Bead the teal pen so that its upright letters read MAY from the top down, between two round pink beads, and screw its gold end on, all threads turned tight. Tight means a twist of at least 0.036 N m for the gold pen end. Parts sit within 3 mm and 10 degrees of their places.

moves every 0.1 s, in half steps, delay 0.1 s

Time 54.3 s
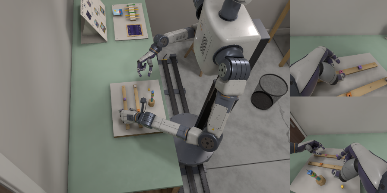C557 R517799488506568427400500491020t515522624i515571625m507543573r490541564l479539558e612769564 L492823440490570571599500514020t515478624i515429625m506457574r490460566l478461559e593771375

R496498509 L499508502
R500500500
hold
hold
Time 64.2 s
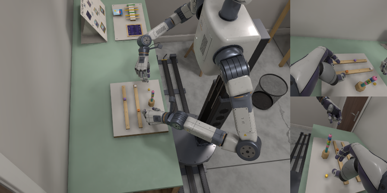C557 R522811490524592470469478407031t515524624i524570625m506570625r490540566l478539560e575761581 L524798426482567572597500524020t515478624i515429626m506457574r490459566l479461559e629756359

R505510497508468517500
R505510497508468515500
R505512497510466514500
R507514494510468514500
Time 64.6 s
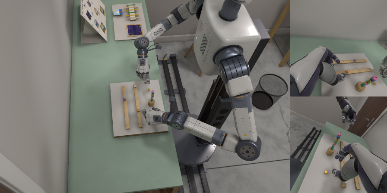C557 R523813490519596481495482402031t515524624i524570625m506570625r490540566l478539560e569761579 L524798426482567572597500524020t515478624i515429626m506457574r490459566l479461559e629756359

R509522494508470515500
R511532495507470513500
R511536495507472513500
R507538496507472513500
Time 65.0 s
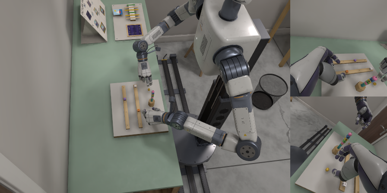C557 R524818489512599491519488403031t515524624i524570625m506570625r490540566l478539560e565762576 L524798426482567572597500524020t515478624i515429626m506457574r490459566l479461559e629756359

R507538496507472513500
R506538499507474513500
R504532499507478511500
R502524500506482507500
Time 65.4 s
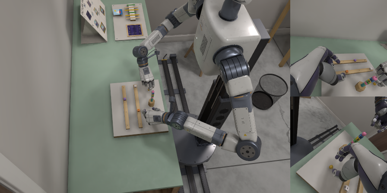C557 R525826489504600497539496408031t515524624i524570625m506570625r490540566l478539560e562764572 L524798426482567572597500524020t515478624i515429626m506457574r490459566l479461559e629756359

R502514500503488505500
hold
hold
hold
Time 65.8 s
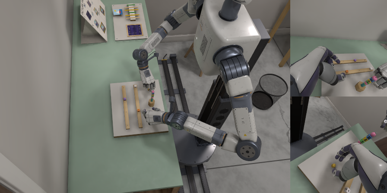C557 R526830489500600500547500412031t515524624i524570625m506570625r490540566l478539560e560764570 L524798426482567572597500524020t515478624i515429626m506457574r490459566l479461559e629756359

R500518498t500504500i500496500m500496500
R499534496
R499532496i500496500m500496500
R500520498t500503500i500496500m500496500
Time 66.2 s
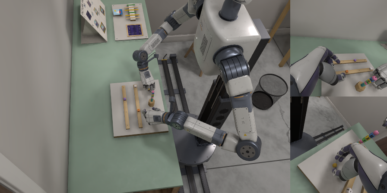C557 R526833488500600500547500412026t515526624i524567625m506567625r490540566l478539560e561765569 L524798426482567572597500524020t515478624i515429626m506457574r490459566l479461559e629756359

R500510500t500503500i500496500m500496500
Ri500496500m500496500
Rt500503500i500496500m500496500
Rt500504500i500496500m500496500
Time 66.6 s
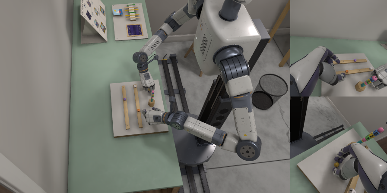C557 R526836488500600500547500412019t515529624i524563625m506563625r490540566l478539560e561766568 L524798426482567572597500524020t515478624i515429626m506457574r490459566l479461559e629756359

Rt500504500i500495500m500496500
Rt500505500i500495500m500496500
Rt500505500i500495500m500496500
Rt500506500i500495500m500496500
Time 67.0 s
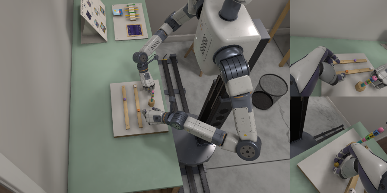C557 R525836488500600500547500412012t515531625i524557625m506558625r490540566l478539560e561766568 L524798426482567572597500524020t515478624i515429626m506457574r490459566l479461559e629756359

Rt500506500i500498500m500498500
Rt500503499
R500502500t500509497i499497498m500497498r500500499l501500499
R500494500t501514495i498494497m500495497r500500497l501500497
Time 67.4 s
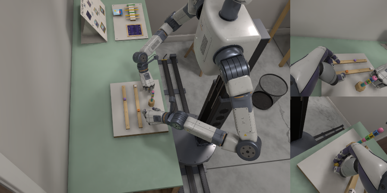C557 R526836488500600500547500412008t515533625i524555626m506556626r490540566l478539560e561766568 L524798426482567572597500524020t515478624i515429626m506457574r490459566l479461559e629756359

R500482500500498498500t501516495i498492497m500493497
R500462498500488500500m499493497r500500497l501500497
R499448496500476500500r500500497l501500497
R501438494500466500500t502513496m499492496
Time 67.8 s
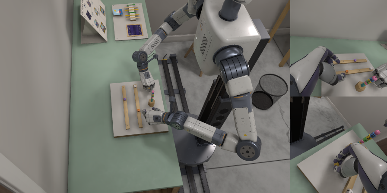C557 R526833488500600500548500413005t515535624i524554625m506556625r491540564l479539557e559765568 L524798426482567572597500524020t515478624i515429626m506457574r490459566l479461559e629756359

R500434492500462500500r499500497l500500498
R500430492500462500500t503513496r499500497l500500498
R500430492500462498500
R500430492500462498500r500501497l500501498
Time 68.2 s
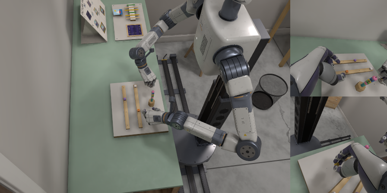C557 R526818487500600500571500429004t514536624i524554625m505556625r490540560l479539554e551762567 L524798426482567572597500524020t515478624i515429626m506457574r490459566l479461559e629756359

R500432492502462500500
R500438492502462500500
R502448489501462498500r500501499l500501499
R503456487500462498500
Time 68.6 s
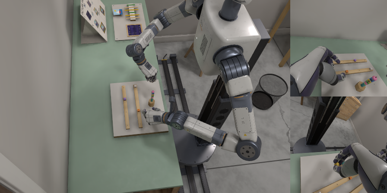C557 R526804485500600500587500451004t515536624i524554625m505556625r490541557l479540552e542759563 L524798426482567572597500524020t515478624i515429626m506457574r490459566l479461559e629756359

R502462481500462500500t502511496i499494497m500494497r500501499l500501499e457484467
R504466472500466500500t501509497i499495498r500501499l500501499e450476462
R505468460500468500500m500495498e444470454
R506478447500468498500r499501499e442466444
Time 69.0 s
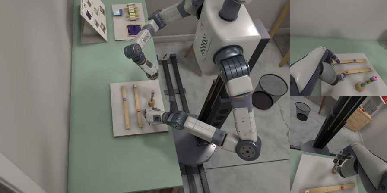C557 R526796482500600500596500474004t515536624i524554625m505556625r490542557l478541551e533755556 L524798426482567572597500524020t515478624i515429626m506457574r490459566l479461559e629756359

R508488438501468498500e441464434
R508494438500470500500e449466430
R507500443500470500500t502511497i498494498m500494497e459470432
R507502453500474500500t502513496i498493498m500493497e473478439
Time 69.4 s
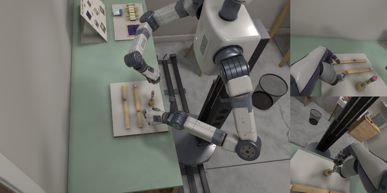C557 R528792471501600500600499497005t515535624i524554625m505556625r490543556l478542550e522748543 L524798426482567572597500524020t515478624i515429626m506457574r490459566l479461559e629756359

R506500464500480500500t502510497i498494498m500494497e481482453
R504500481t502509497i499495498e488488476
Rm500495498
R500500500498500500500
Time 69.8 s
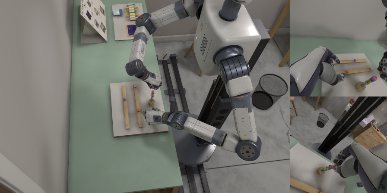C557 R529792461500600501599500514005t515535624i524554625m505555625r489543556l478542550e517744533 L524798426482567572597500524020t515478624i515429626m506457574r490459566l479461559e629756359

Rt501509497
hold
R500506500
R501510498
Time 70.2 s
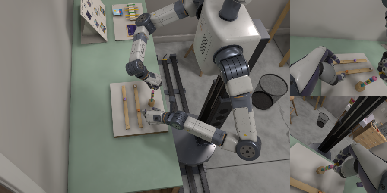C557 R529792461500600500599500514005t515535624i524554625m506556625r489543556l478542550e517744533 L524798426482567572597500524020t515478624i515429626m506457574r490459566l479461559e629756359

R501512498
R501510496
R501510498
R501510498
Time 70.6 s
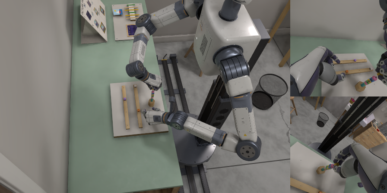C557 R529795461500600500599500514005t515535624i524554625m506556625r489543556l478542550e517745533 L524798426482567572597500524020t515478624i515429626m506457574r490459566l479461559e629756359

R502510500
R502510500
R500510500
R500510500
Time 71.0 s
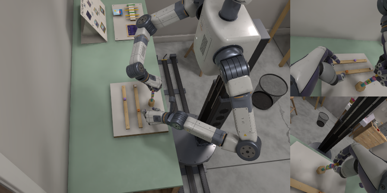C557 R530797461500600500599500514005t515535624i524554625m506556625r489543556l478542550e518745532 L524798426482567572597500524020t515478624i515429626m506457574r490459566l479461559e629756359

hold
R500502500
hold
hold
R498502500500526500500
